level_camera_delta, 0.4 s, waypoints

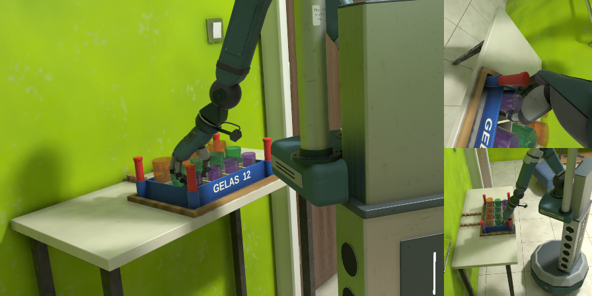R -99 333 1176, 5 90 44, -97 15 -20, 35, tips 15 22 124, 21 72 125, 4 72 125. Base. Camera 411, -2 22 98, 100 8 0

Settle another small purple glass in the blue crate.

R500501500500500500509t500495500i500506500m500505500 B500500500
